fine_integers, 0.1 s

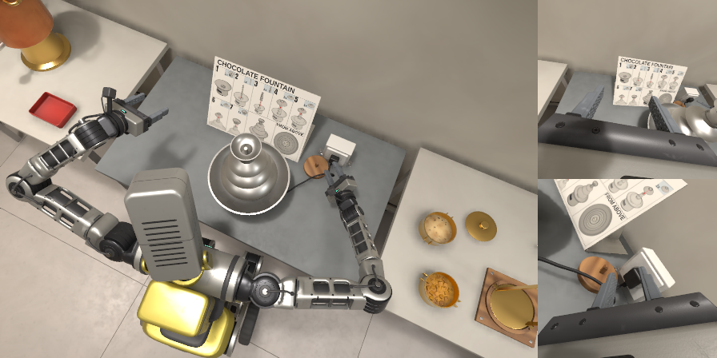R 544 -325 95, 82 51 -26, 49 -38 78, 39. L 435 247 420, 85 -24 -47, -27 -96 0, 78. Base. Camera 4 -233 1263, 34 10 -93, 30 -95 1
54389,-32490,9525,16949,15920,17443,3930,43507,24687,41977,25503,-3515,15333,7840,0,0,0

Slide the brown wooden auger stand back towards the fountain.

54135,-31975,9509,18951,15049,16896,3430,43516,24679,41969,25504,-3516,15332,7840,4,-2,1
